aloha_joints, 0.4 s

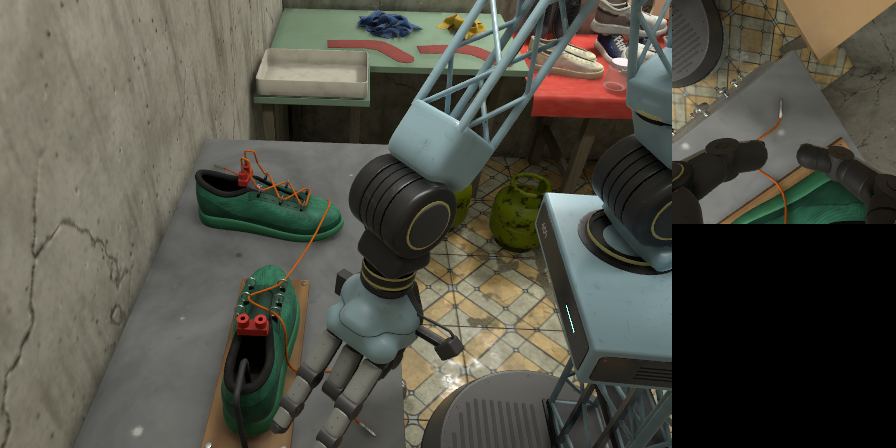R joints -15 14 22 127 -4 32 -15, 477 308 90, 8 12 -99, 58 80 14, 25, tips 0 -27 158, 30 124 157, 0 21 160, -30 123 159. Torso joints 523. Camera 481 700 701, 7 -75 -65, -99 -10 1
[-0.265, 0.237, 0.380, 2.223, -0.069, 0.564, -0.259, 0.16, 0.000, -0.027, 0.158, 0.030, 0.124, 0.157, 0.000, 0.021, 0.160, -0.030, 0.123, 0.159, 0.523]

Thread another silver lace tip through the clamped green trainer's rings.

[-0.118, 0.108, 0.362, 2.137, 0.033, 0.786, -0.448, 0.15, 0.000, -0.024, 0.158, 0.030, 0.124, 0.158, 0.000, 0.022, 0.160, -0.030, 0.125, 0.157, 0.523]
